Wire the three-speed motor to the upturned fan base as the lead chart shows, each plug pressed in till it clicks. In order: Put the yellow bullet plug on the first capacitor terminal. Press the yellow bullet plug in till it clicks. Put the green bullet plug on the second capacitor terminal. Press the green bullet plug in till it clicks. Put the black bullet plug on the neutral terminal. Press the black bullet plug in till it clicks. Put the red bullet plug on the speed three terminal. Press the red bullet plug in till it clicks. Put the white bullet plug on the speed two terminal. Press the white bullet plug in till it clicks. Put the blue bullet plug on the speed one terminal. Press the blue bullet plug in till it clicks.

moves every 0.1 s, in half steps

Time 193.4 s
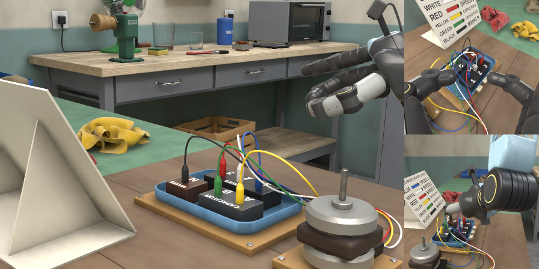C515 R542539444412545518519496598049t500463660i530623659m500536662r470624657e583402472

R519440495e524448515
R510462498
R504484499
hold
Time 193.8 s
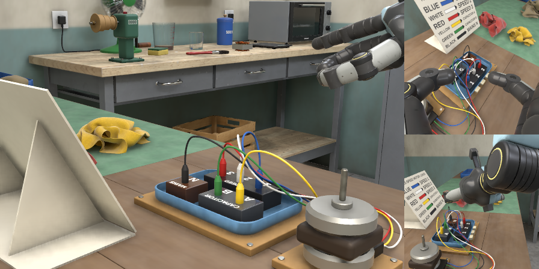C515 R545529443412545519519496598051t500462661i530623659m500536663r470624657e587394475

R500500500
hold
hold
hold
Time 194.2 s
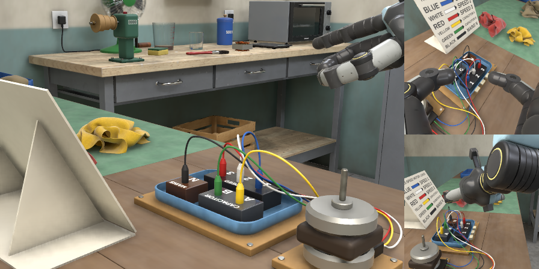C515 R545529443412544519519496598051t500462661i530623659m500536663r470624657e587394474

hold
hold
hold
hold
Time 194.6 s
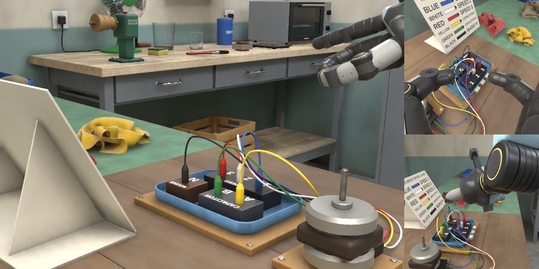C515 R545529443412544519519496598051t500462661i530623659m500536663r470624657e587394474

hold
hold
hold
hold
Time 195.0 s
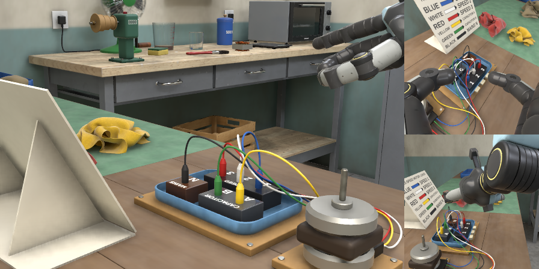C515 R545529443412544519519496598051t500462661i530623659m500536663r470624657e587394474

done
